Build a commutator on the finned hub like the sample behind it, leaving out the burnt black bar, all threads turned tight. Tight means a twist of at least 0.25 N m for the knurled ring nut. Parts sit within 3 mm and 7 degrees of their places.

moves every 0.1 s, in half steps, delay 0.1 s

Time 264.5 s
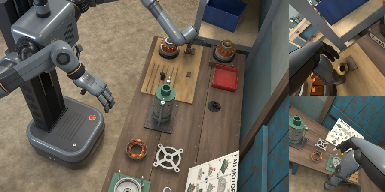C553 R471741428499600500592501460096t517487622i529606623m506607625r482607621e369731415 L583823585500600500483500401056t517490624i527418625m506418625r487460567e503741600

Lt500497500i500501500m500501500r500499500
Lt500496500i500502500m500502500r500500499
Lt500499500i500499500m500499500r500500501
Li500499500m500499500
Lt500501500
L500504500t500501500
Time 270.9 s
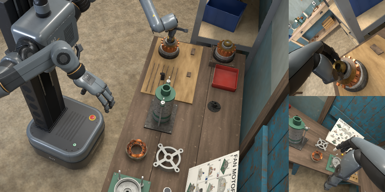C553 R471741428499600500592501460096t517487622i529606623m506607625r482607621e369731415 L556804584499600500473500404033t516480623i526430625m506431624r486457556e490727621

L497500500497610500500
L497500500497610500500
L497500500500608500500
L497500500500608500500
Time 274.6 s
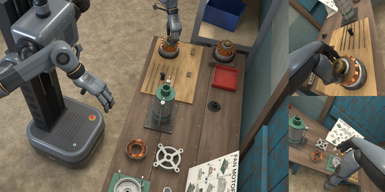C553 R471741428499600500592501460096t517487622i529606623m506607625r482607621e369731415 L556805584500600501465499594049t516486624i526421625m506422625r487458559e471728640

L499498498499434498500i500502500m500502500r500500503
L499498498499434498500r500500502
L499500498499434498500m500501500
L500500497499430498500
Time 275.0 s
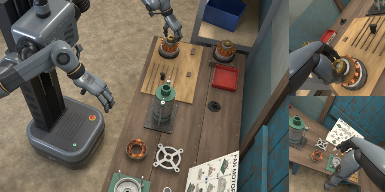C553 R471741428499600500592501460096t517487622i529606623m506607625r482607621e369731415 L556805584500600501419499559048t517486624i526421625m506421624r487460566e464729645

L502500499500422500500
L502500499500416500500
L500500500500406497500
L499498498500396497500e557490462
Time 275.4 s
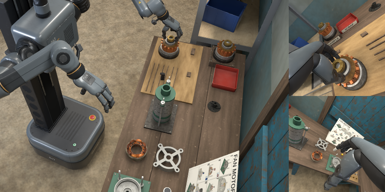C553 R471741428499600500592501460096t517487622i529606623m506607625r482607621e369731415 L555805584499600500400499506048t517486624i526421625m506421625r487460566e466730644

L499500498500390500500
L502496499502390499500
L502502499503390500500
L502500499501390502500
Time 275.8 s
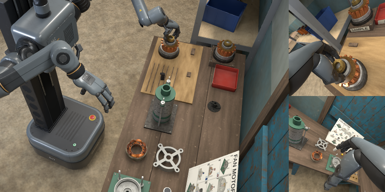C553 R471741428499600500592500460096t517487622i529606623m506607625r482607621e369731415 L555805584500600499419500441048t517486624i526421625m506421625r487460566e479728634

L499500498501398502500
L497498497501408502500e547500434
L497498497501428502500
L500498497500450500500
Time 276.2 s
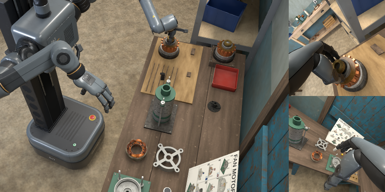C553 R471741428499600500592501460096t517487622i529606623m506607625r482607621e369731415 L555805584500600500492500400048t517486624i526421625m506421625r487460566e492728620

L500500500498472501500
hold
hold
L499500498
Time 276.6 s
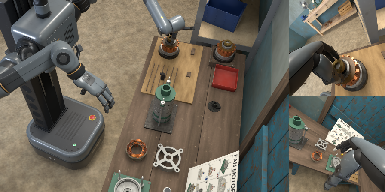C553 R471741428499600500592501460096t517487622i529606623m506607625r482607621e369731415 L555805583500600500516500401048t517486624i526421625m506421625r487460566e494729615

hold
hold
L500500500500502500500t500496500i500504500m500504500
L500502503500504500500t500491500i499510500m500509500
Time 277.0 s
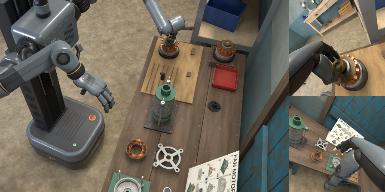C553 R471741428499600500592501460096t517487622i529606623m506607625r482607621e369731415 L555805583500600500516500401048t517486624i526421625m506421625r487460566e495729615

L500502503500508500500t500498500i500501500m500501500
L498500501500514500500t500493499i500503499m500503499r500500499
L500500500500534500500t500501500i500501500m500503500r500500501
L500500500500556500500i500501500
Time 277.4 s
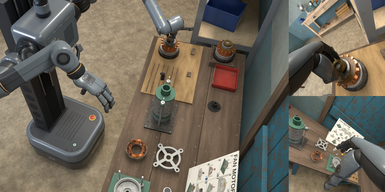C553 R471741428499600500592501460096t517487622i529606623m506607625r482607621e369731415 L555806584500600500510500400039t517481624i526426625m506426624r487460566e494729616

L500500503500580500500i500499500m500504500r500500501
L500500503500600500500t500496500i500502500m500500499e449492564
L498500501500610500500t501490498i500504499m500502498r500500497
L500500500497612500500t501484497i499507499m500504498
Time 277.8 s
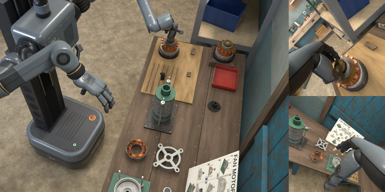C553 R471741428499600500592501460096t517487622i529606623m506607625r482607621e369731415 L555806584500600501454500411037t517481624i526426625m506430624r487460567e486728627

L501500502497610500500m500506499r500500497
L501498502497610500500i499508499m500507499r500500497
L501500502498608501500r500500497
L500500500499602498500r500500497
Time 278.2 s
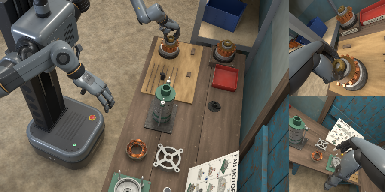C553 R471741428499600500592501460096t517487622i529606623m506607625r482607621e369731415 L555806584499600501403500474033t517478623i526427625m506430624r487460564e471729641

L500500500497588500500r500500497
L500500500498576501500
L500500500498568501500r500499497
L500500500498566501500
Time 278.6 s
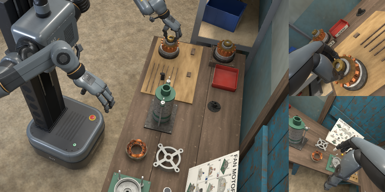C553 R471741428499600500592501460096t517487622i529606623m506607625r482607621e369731415 L556806584500600501409500540033t517478623i526427625m506430624r487460560e464729645

L500500500498566501500
L500500500500566500500r500499498
L499500498501568502500
L499500498501578502500
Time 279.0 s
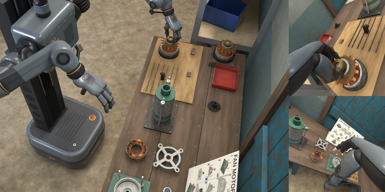C553 R471741428499600500592501460096t517487622i529606623m506607625r482607621e369731416 L556806584501600500438500579033t517478623i526427625m506430624r487459558e467729643

L499500498500586500500
L499500498500594500500
L497500497501604502500e577512436
L496500498501604502500
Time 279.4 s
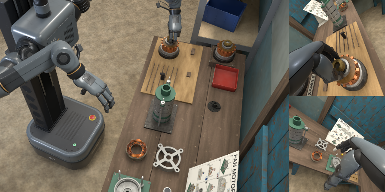C553 R471741428499600500592501460096t517487622i529606623m506607625r482607621e369731416 L556806584501600500487500599033t517478623i526428625m506430624r487458556e479730635

L497500500501596502500
L497500500501576502500
L497500500501552502500
L497500500500530500500e516502475
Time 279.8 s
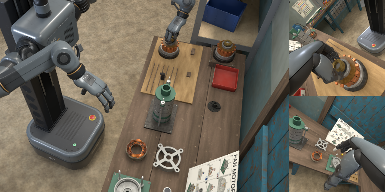C553 R471741428499600500592501460096t517487622i529606623m506607625r482607621e368731416 L556806583500600499561501580033t517479623i526429625m506431624r487458556e492734622

L498498501502512499500
hold
hold
Li500506498m500504498r500499500
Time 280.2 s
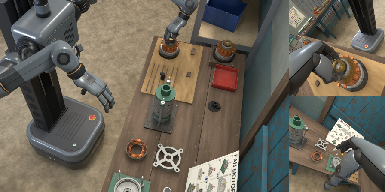C553 R471741428499600500592501460096t517487622i529606623m506607625r482607621e369731416 L556806583500600499571501570033t517479623i526429625m506431624r487458556e494735619

L498500501500492500500t500493499i500503499m500502499
L498498501500480500500t500501500i500500501m500501500r500501500
L498498501500458500500i500499500m500499500r500501500
L498500501500434500500t501502500i500498500m500499500
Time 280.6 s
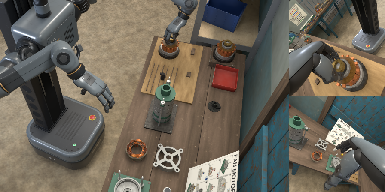C553 R471741428499600500592501460096t517487622i529606623m506607625r482607621e369731416 L556806583500600499566500575034t516480624i526428625m506430624r486458556e493734620

L498500504500412500500t501502500i500497500m500498500
L498498504500398500500t501503500i500496500m500496500e429472568
L500498503502394499500t500504500i501495500m500492500r500501504
L498500501500398497500t500503500m500492500r500501505
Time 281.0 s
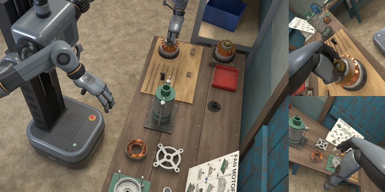C553 R471741428499600500592501460096t517487622i529606623m506607625r482607621e369731416 L556806584500600500511500599040t517483624i526425625m506427624r487458556e482730632

L500500500499410498500m500495500r500502506
L500498500499424498500m500499500r500501506
L500498500499432498500r500500505
L500500500499434498500
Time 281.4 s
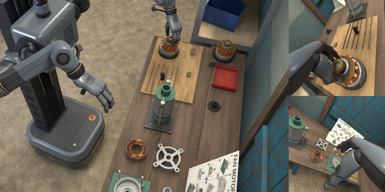C553 R471741428499600500592501460096t517487622i529606623m506607625r482607621e369731416 L556806584499600501452499587048t517485624i526422625m506420624r487460562e469728642

L500500497500434497500
L497500497500434497500r500500501
L499498498499432498500
L500500500499422498500
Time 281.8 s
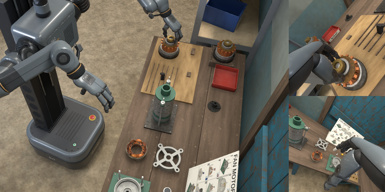C553 R471741428499600500592501460096t517487622i529606623m506607625r482607621e369731416 L555806584500600501413499549048t517486624i526422625m506421624r487460566e464729645

L502500499500414500500
L502498499502406499500
L502500499502398499500e558496464
L502500499502392499500
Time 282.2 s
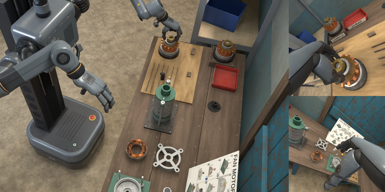C553 R471741428499600500592501460096t517487622i529606623m506607625r482607621e369731416 L555806584499600500401499488048t517486624i526422625m506421624r487460567e468730643

L502498499502390499500
L500500500500388500500e575496430
L500500500501388502500
L499498498501398502500
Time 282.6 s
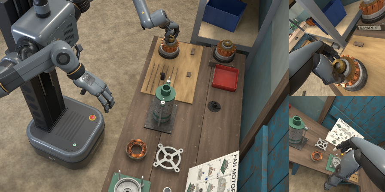C553 R471741428499600500592500460096t517487622i529606623m506607625r482607621e369731416 L555806584500600499441500419048t517486624i526422625m506421624r487460567e483729631

L497500497501408502500
L499500498501428502500e536502448
L500500497501450502500
L499498498501472502500
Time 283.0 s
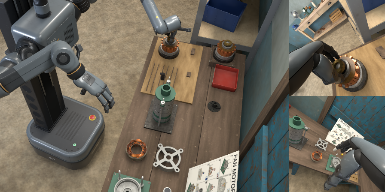C553 R471741428499600500592501460096t517487622i529606623m506607625r482607621e368731416 L555806584500600500504500400048t517486624i526422625m506421624r487460567e493730618

hold
hold
L500500500500502500500t500499500i500501500
L501500502500506500500t500493500i499507500m500506500
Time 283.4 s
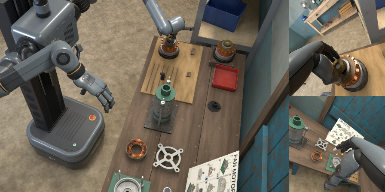C553 R471741428499600500592501460096t517487622i529606623m506607625r482607621e368731416 L555806584499600500517501401048t517486624i526422625m506421624r487460567e495730616

L501500502500510500500t500488500i499511500m500511500
L498500501500514500500t500499500i500501500m500502500
L498500501500532500500t501496500i500500499m500500499r500500499
L498500501498556501500t501491498i500503499m500500499r500500497
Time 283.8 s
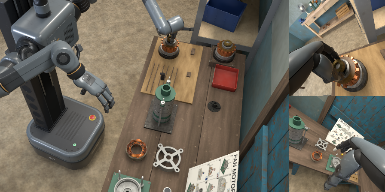C553 R471741428499600500592501460096t517487622i529606623m506607625r482607621e368731416 L555806584500600501510501400036t517480624i526428625m506429624r487460567e494730617

L500500503497582500500t501486497i500506499m500504499
L498500504499600498500r500500497
L498500504500610500500t500486497i499508499m500505499r500500497
L500500503500612500500r500500497
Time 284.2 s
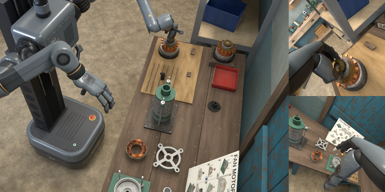C553 R471741427499600500592501460096t517487622i529606623m506607625r482607621e368731416 L555806583500600500464500407034t518478623i526428624m506428623r487460564e486729627

L500500503498612501500m500505499r500500497
L500500503498612501500r500500497
L500500503497608500500
L500500503497602500500r500499498
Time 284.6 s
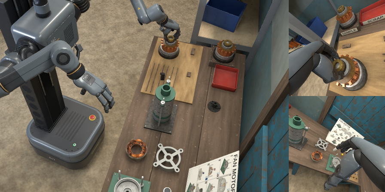C553 R471741428499600500592501460096t517487622i529606623m506607625r482607621e368731416 L555806584499600501403499474033t517478623i526428625m506429624r487460560e471730641

L500500503497590500500
L500500503500578500500
L501500502500570500500i499509498r500499499
L501500502498566501500
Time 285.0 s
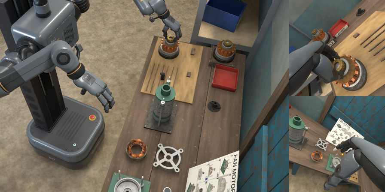C553 R471741428499600500592501460096t517487622i529606623m506607625r482607621e368731416 L555806584500600501409500540033t517477623i526427625m506429624r487459558e464729645

L501500502498566501500
L501500502498566501500r500499499
L501500502500566500500e535492477
L500500500501576502500
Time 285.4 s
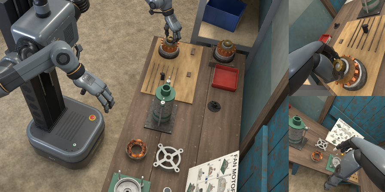C553 R471741428499600500592500460096t517487622i529606623m506607625r482607621e368731416 L556806584500600500439500579033t517477623i526428625m506429624r487458557e467729643

L500498500501586502500
L500500500500594503500
L500500497500604503500
L500500497500604503500
